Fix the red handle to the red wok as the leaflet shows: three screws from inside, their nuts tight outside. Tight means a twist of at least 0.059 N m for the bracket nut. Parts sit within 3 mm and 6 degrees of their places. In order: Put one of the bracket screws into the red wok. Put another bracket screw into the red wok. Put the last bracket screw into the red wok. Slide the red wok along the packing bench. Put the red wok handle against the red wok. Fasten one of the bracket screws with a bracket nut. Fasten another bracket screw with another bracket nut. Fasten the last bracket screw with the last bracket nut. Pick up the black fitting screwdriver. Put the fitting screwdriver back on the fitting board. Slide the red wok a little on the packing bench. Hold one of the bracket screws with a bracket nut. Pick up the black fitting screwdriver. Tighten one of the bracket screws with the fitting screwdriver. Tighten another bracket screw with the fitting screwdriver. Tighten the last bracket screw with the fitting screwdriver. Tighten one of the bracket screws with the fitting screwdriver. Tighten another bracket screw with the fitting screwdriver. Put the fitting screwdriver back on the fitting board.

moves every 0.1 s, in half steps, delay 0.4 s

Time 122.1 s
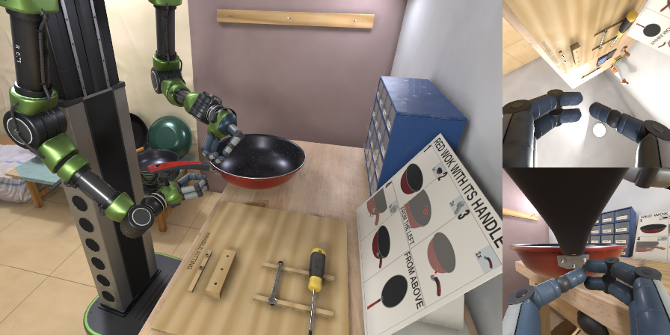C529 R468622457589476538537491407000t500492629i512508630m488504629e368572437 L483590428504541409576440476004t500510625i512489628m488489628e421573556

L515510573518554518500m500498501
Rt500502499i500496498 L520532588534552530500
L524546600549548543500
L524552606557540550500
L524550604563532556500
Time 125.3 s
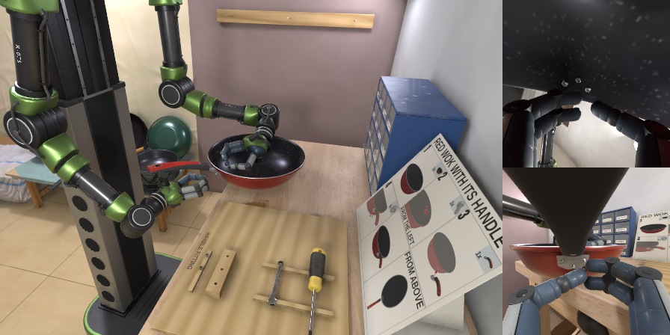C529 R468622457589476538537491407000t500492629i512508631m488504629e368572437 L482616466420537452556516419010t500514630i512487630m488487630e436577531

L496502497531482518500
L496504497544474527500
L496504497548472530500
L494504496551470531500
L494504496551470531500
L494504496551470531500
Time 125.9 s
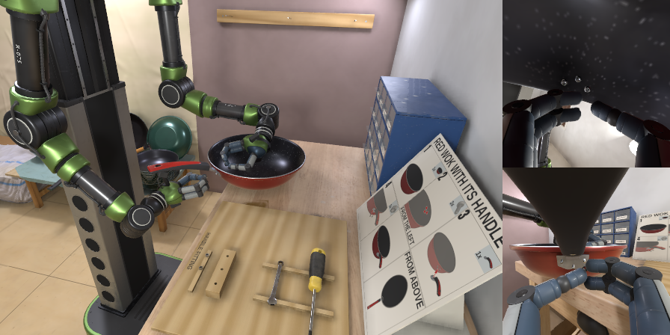C529 R468622457589476538537491407000t500492629i512508631m488504629e368572437 L482616465420537452557520421010t500514630i512487630m488487630e435577532

L496504495551470531500
L496504495551472531500
L496504495550472529500
L496504495550472529500
L496504495551470531500
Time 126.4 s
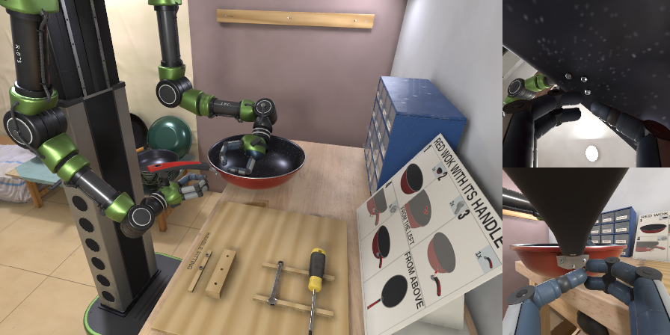C529 R468622457589476538537491407000t500492629i512508631m488504629e368572437 L481617464422537449562557446010t500514630i512487630m488487630e433577532

L496504495551470531500
L496504495551470531500
L496504495551472531500
L496504495549472532500
L496504495549472532500
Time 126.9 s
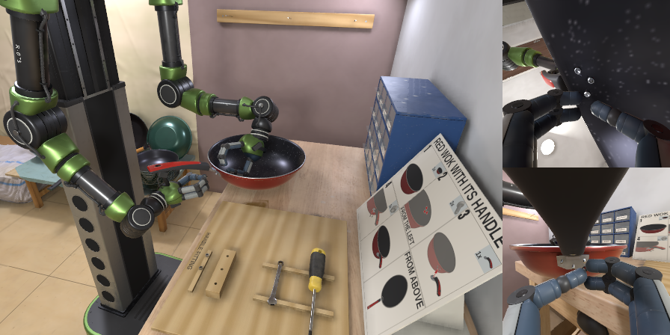C529 R468622457589476538537491407000t500492629i512508631m488504629e368572437 L481618463425539446553584487010t500514630i512487630m488487630e435577532

L495502498547472528500
L497502499535480521500
hold
hold
hold
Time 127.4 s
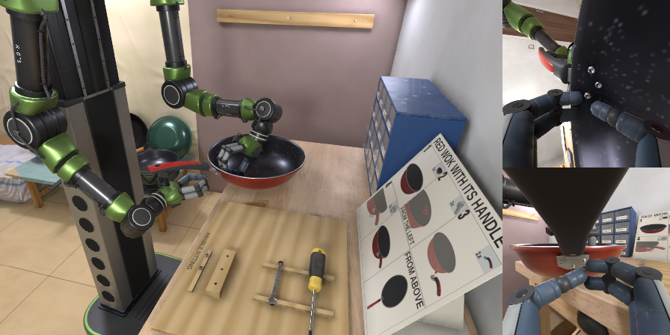C529 R468622457589476538537491407000t500492629i512508631m488504629e368572437 L480619462427541445533591524010t500514630i512487630m488487630e439577530

hold
L496500500503498501500t500499499
L493502499506496504500t500499500i500501500m500501500
L492504497
L492504497
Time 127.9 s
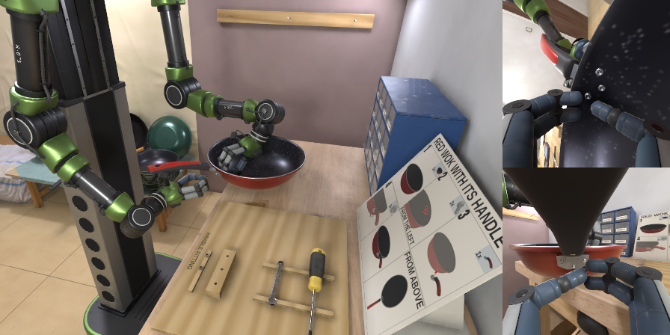C529 R468622457589476538537491407000t500492629i512508631m488504629e368572437 L480619462429543445519588543010t500514630i512487630m488487630e441577528

L493504499
L493502499
hold
hold
hold
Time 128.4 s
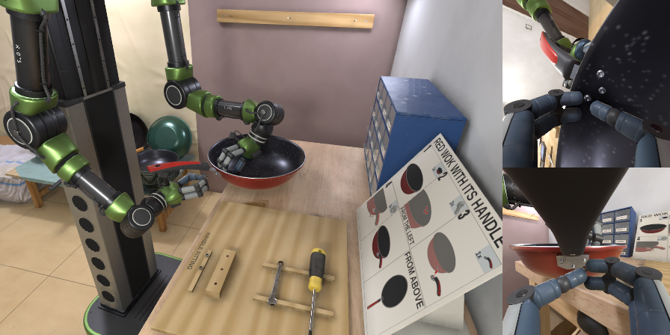C529 R468622457589476538537491407000t500492629i512508631m488504629e368572437 L479620462429543445517587546009t500513630i512488630m488488630e441577528

Lt500499499
Lt500496498i500502499m500502499
L497500499t500494496i500504498m500504498
Lt500493496i500505498m500505498
Lt500494497i500505498m500505498
Lt500503503i500498502m500501502
Lt500504503m500502502
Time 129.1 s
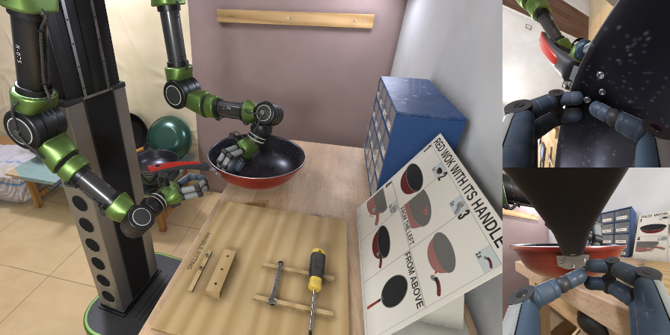C529 R468622457589476538537491407000t500492629i512508631m488504629e368572437 L478620461429543444517587546007t500512629i512488630m488488630e441577529

Lm500502502
Lt500499500i500501500m500500501
Lt500495497i500504498m500501498
Lt500492495i500506497m500503497
Lt500493496i500506497
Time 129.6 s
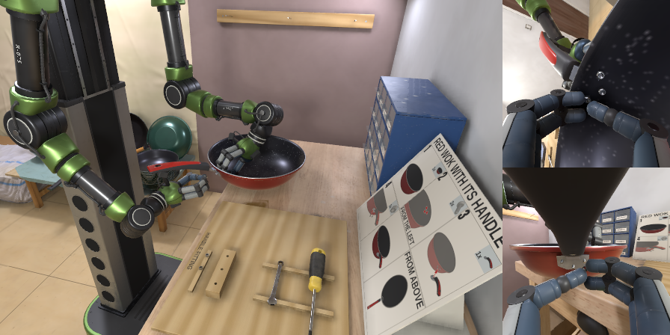C529 R468622457589476538537491407000t500492629i512508631m488504629e368572437 L478620461429543445517587546001t500510628i512490630m488493630e441577528

Lm500503499
hold
hold
Li500506497
hold
hold
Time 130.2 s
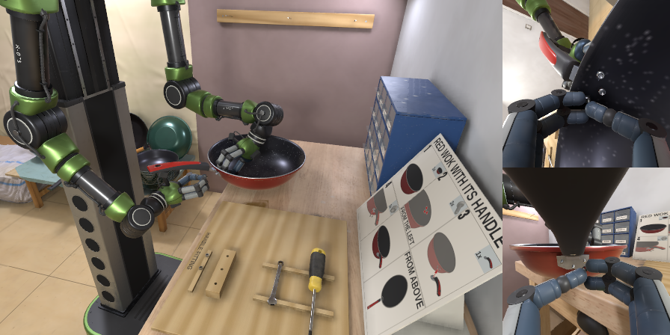C529 R468622457589476538537491407000t500492629i512508631m488504629e368572437 L478620461429543445517587546000t500508627i512491630m488497628e441577528

R504500505
R511500508
R516500510
R518500509500500500500
R518500509
R518500509
R517502512500500500500
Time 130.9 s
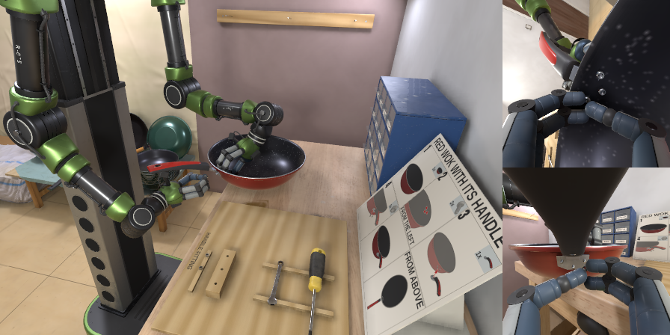C529 R469622458589476538537491407000t500492629i512508631m488504629e368572436 L478620461429543445517587546000t500508627i512491630m488497628e441577528

R516502510
R511500508
R506500504
hold
hold
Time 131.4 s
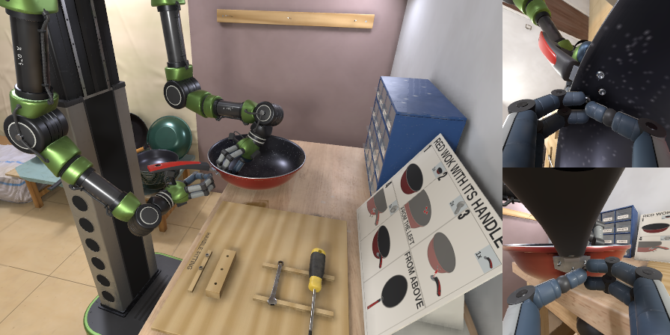C529 R473623460589475537536491407000t500492629i512508631m488504629e370573433 L478620461429543445517587546000t500508627i512491630m488497628e441577528

hold
hold
R500498500
hold
hold
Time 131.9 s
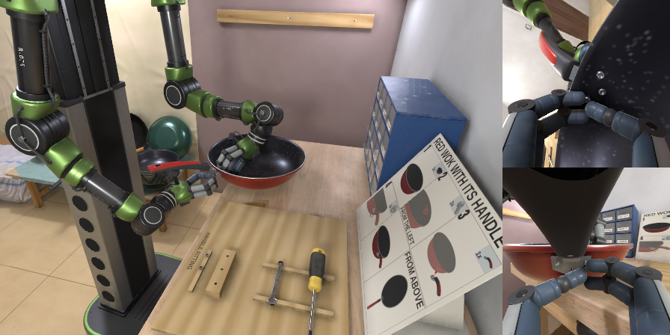C529 R474623460589475537536491407000t500492629i512508631m488504629e371573432 L478620461429543445517587546000t500508627i512491630m488497628e441577528

hold
hold
hold
R500498500500500500500 Lt500495498i500507497
R501498502501500497500
R504498503
R504498505501500497500
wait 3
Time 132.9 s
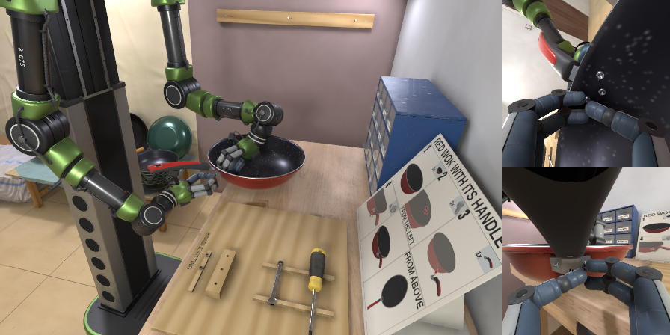C529 R475623460589475537536491407000t500492629i512508631m488504629e372574432 L478620461429543445517587546000t500508628i512491630m488497628e441577528

hold
R499498503500500500500
R501498502
R502496504501500497500
hold
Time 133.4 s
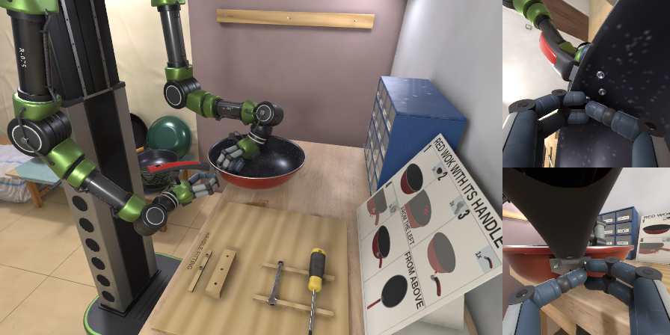C529 R475623461589473537536491407000t500492629i512508631m488504629e373574431 L478620461429543445517587546000t500508628i512491630m488497628e441577528

Lt500494497i500507496m500502500
R501498502
Lm500502499
Li500508496m500502499
hold
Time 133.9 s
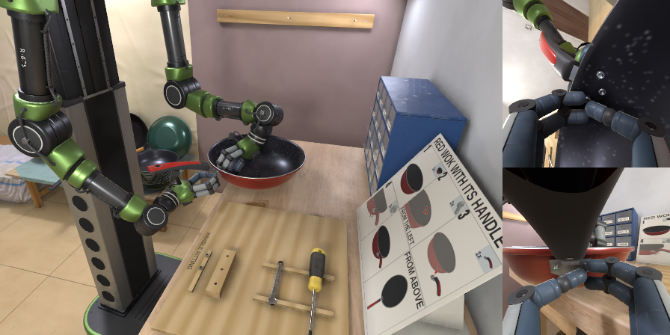C529 R476622461589472537536491407000t500492629i512508631m488504629e374574431 L478620461429543445517587546000t500508628i512491630m488497628e441577528

hold
Rt500502500i500495497
R501498502
hold
hold
hold
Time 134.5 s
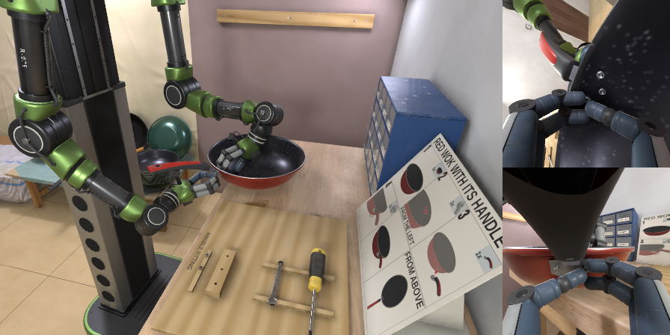C529 R476622461588472537536491407000t500492629i512508631m488504629e374574430 L478620461429543445517587546000t500507629i512491631m488498628e441577528

Rt500503499i500494497m500499500
Rt500505497i500493496m500498499
Rt500506496i500492495m500497498
hold
hold
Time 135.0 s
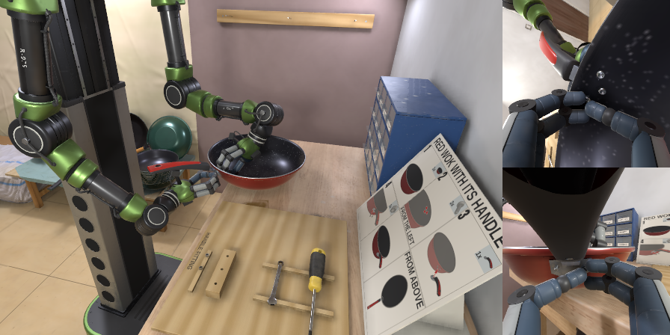C529 R476622461588472537536491407000t500492629i512508631m488504629e374574430 L479620461429543445517587546000t500507628i512491631m488498628e441577528

hold
L499498503
hold
hold
L501498502
L502498504
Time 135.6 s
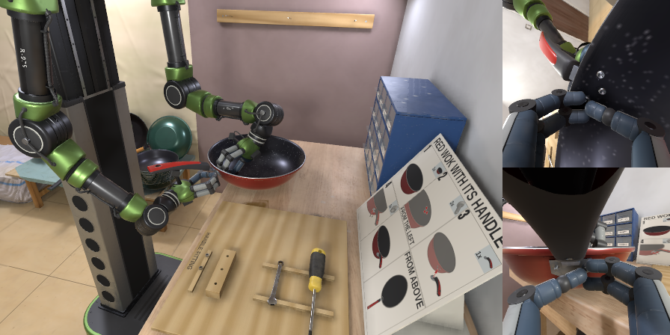C529 R476622461588472537536491407000t500492629i512508631m488502628e374574430 L478620461429543445517587546000t500507628i512491631m488498628e441577528

R498500501500500500500
R498500501
hold
Lt500493496i500509494m500502499
hold
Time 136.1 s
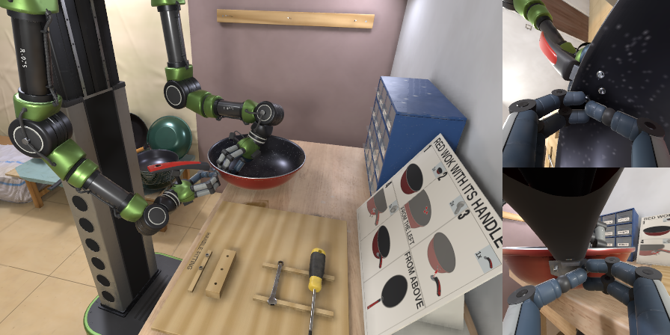C529 R476622461588472537536491407000t500492629i512508631m488502628e374574430 L479620461429543445517587546000t500507629i512491631m488498628e441577528

hold
L498498501
R499498503500500500500
hold
R501498502
hold
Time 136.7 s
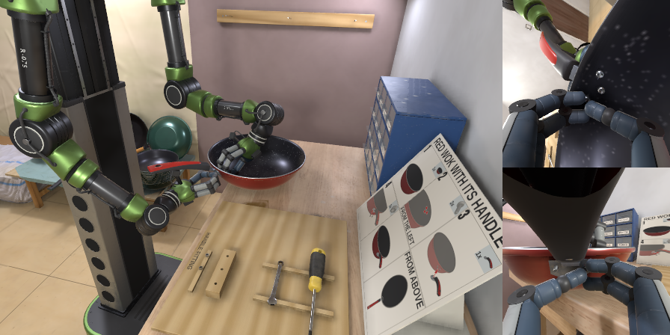C529 R476622461588471537536491407000t500492629i512508631m488502628e374574430 L479620462429543445517587546000t500507629i512491631m488498628e441577528

hold
hold
L497500499493504495500
L497498499484508490500
L496498500472514483500
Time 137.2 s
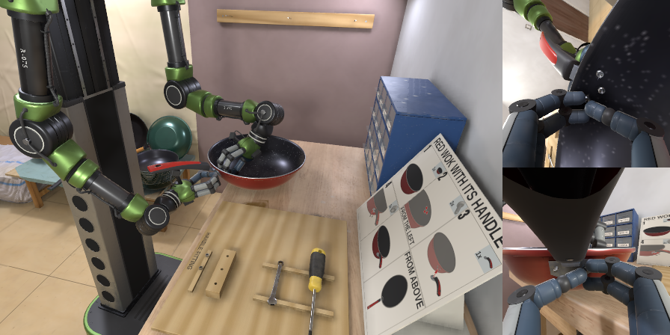C529 R476622461588471537536492407000t500492629i512508631m488502628e374574430 L479620462429543445517587546000t500507629i512491631m488498628e441577528

L496498500460520477500
R499498503500500500500 L496498500448528470500
L496496500437534462500
L496496502428538457500
L495496503422540453500
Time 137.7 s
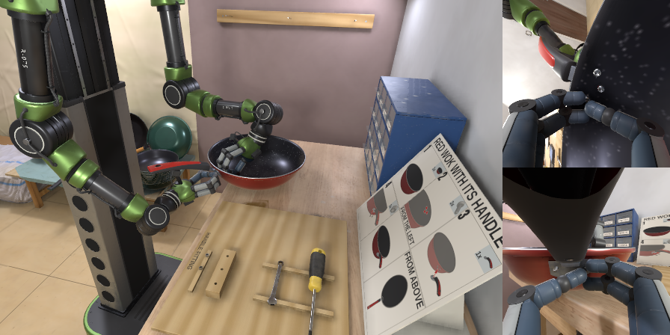C529 R476622461588471537536492407000t500492629i512508630m488502628e374574430 L479620462429543444523589539000t500507629i512491631m488498628e440577529

L495496503421544451500
L495498503420544450500
L496498502419546448500
L496498502421546447500
L495498503420544445500
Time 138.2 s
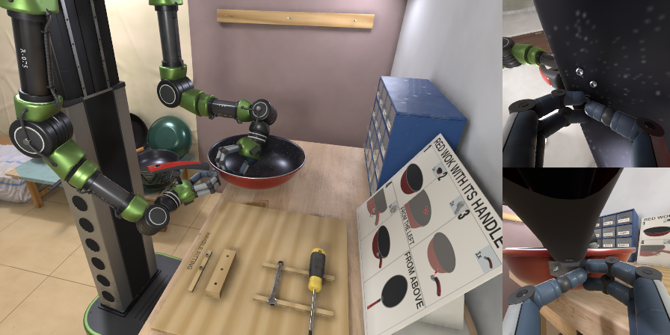C529 R476622462588471537536492407000t500492629i512508630m488502628e374574430 L478619462425536445551584485000t500507629i512491631m488498628e434577532

L495498503422544444500
L495500504422544444500
L495500504422542444500
L497502504421542442500
L495500504421540442500
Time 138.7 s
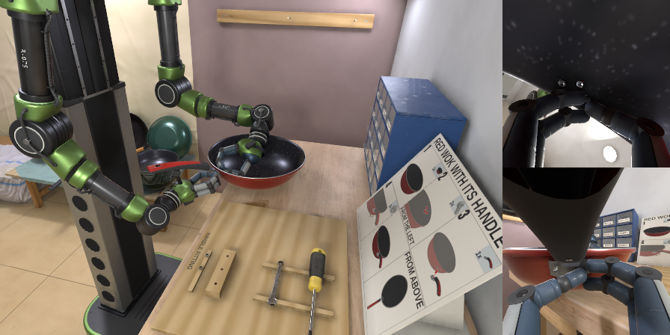C529 R476622462588471537536492407000t500492629i512508630m488502628e374574430 L478618462420535451560539430000t500507629i512491630m488498628e432577533

L495502504419540443500
R500498500 L497502504420538445500
L497502504425534450500
L497502504432530455500
L497502504444526463500
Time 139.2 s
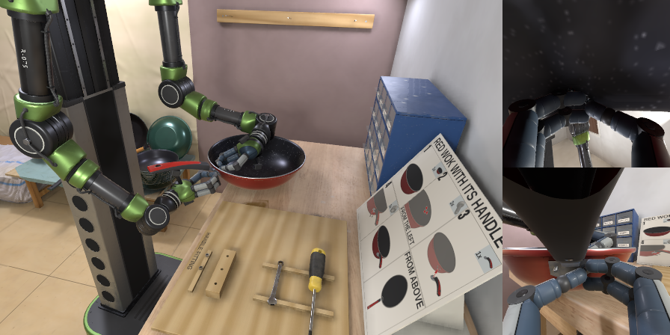C529 R476622462588471537536492407000t500492629i512508630m488502628e374574430 L477618463421541454537473411000t500507629i512491630m488498628e435577532

L499502503455522471500
L498502501471514481500
Rt500507496i500493497 L498500501
hold
hold
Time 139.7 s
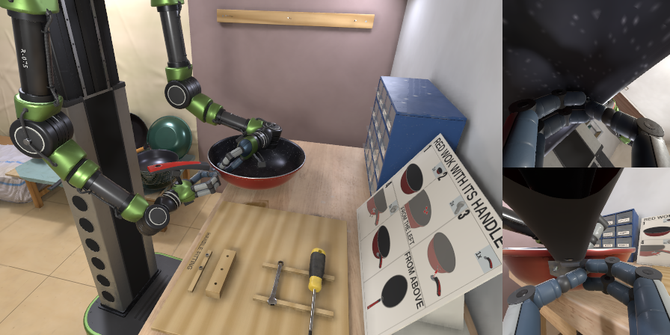C529 R476622461588471537536492407000t500492629i512508630m488502628e375574430 L477619463425544451503427432000t500507629i512491630m488498628e441577530

hold
L498500501500502500500t500495497i500507497
Lt500498499i500502499m500501500
Lt500501500i500499500m500499500
L498500501503500501500t500502500i500498500m500498500
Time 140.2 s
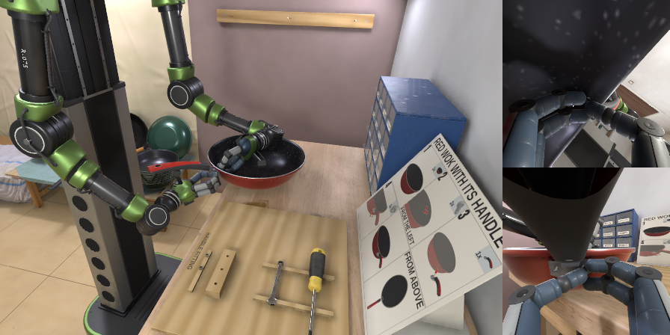C529 R476622461588471537536492407000t500493629i512508631m488502628e375574430 L477619463425543450495421439000t500507629i512491630m488498628e444577529

Ri500492495 L500498500516494510500t500504500i500496500m500496500
L501496502533486522500t500504500m500496500
L503494501558474537500t500504500i500499500m500494500
L502494499577464549500m500494501
L501494497589458559500
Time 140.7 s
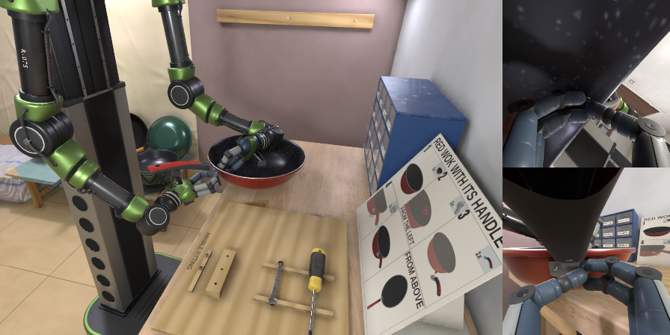C529 R476622461588471537536492407000t500493629i512508631m488502628e375574430 L477619464425543451495421438000t500508629i512490631m488497629e444577529

L502496495593454564500m500497502
L502496495592450567500
L502498495591448565500m500499501
L503498496591446565500
L503500496591446565500
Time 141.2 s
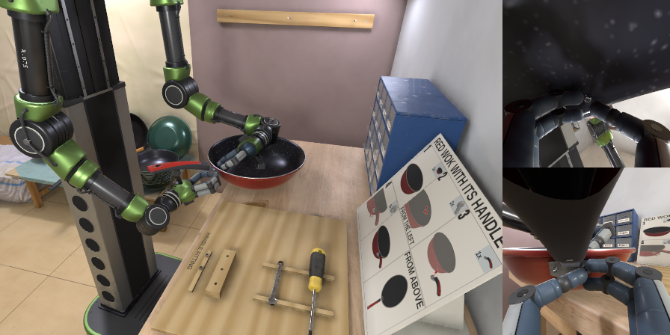C529 R476622461588471537536492407000t500493629i512508631m488502628e374574430 L478618464421542455528460413007t500513629i512488630m488490629e439577530

L503500496593444564500
L505500496592444562500
L505502496593444559500
L504502498595444559500
L504504498598444557500
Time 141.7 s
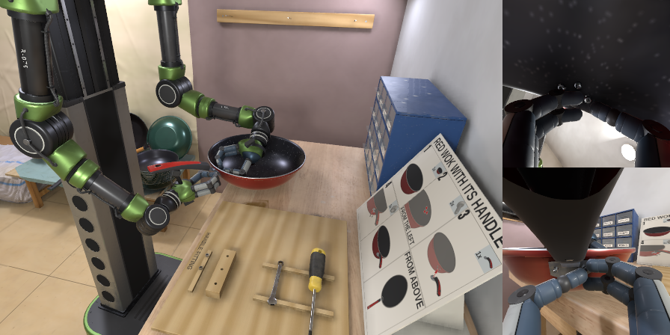C529 R476622461588471537536492407000t500493629i512509631m488502628e375574430 L478618463420535452559537428007t500513629i512488630m488489631e433577532

L504504498598446555500
L502504499591452551500
L499504498582458545500
L497502499557472530500
hold
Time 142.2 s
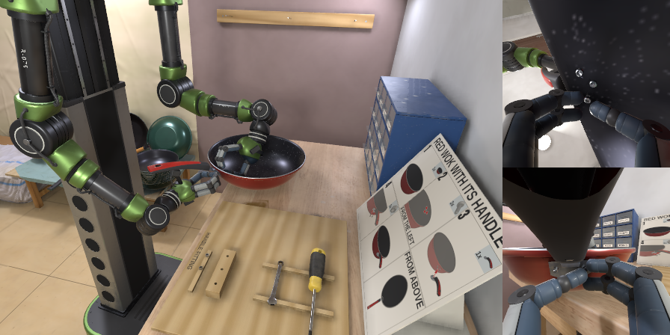C529 R476622461588471537536492407000t500493629i512509631m488502628e375574430 L479619462425536444547588495008t500513629i512488630m488489631e434577532

L498500501
hold
hold
hold
L497500499i500501500m500501500
